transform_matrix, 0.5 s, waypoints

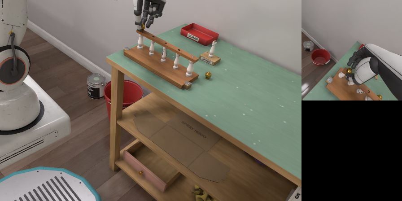R 699 142 954, -1 0 -100, 97 26 -1, 29, tips 21 37 177, 35 86 177, 9 87 178, -14 61 80, -31 59 72. Camera -98 -655 1462, 58 50 -64, 72 -69 11
matrix: -0.262 0.965 -0.010 0.699 0.965 0.262 -0.004 0.142 -0.001 -0.010 -1.000 0.954; gripper: 0.029; thumb: 0.021 0.037 0.177; index: 0.035 0.086 0.177; middle: 0.009 0.087 0.178; ring: -0.014 0.061 0.080; little: -0.031 0.059 0.072

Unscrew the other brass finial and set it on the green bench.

matrix: -0.260 0.966 -0.009 0.726 0.966 0.260 -0.003 0.140 0.000 -0.009 -1.000 0.954; gripper: 0.033; thumb: 0.022 0.041 0.175; index: 0.034 0.095 0.178; middle: 0.009 0.095 0.178; ring: -0.014 0.057 0.090; little: -0.031 0.056 0.081
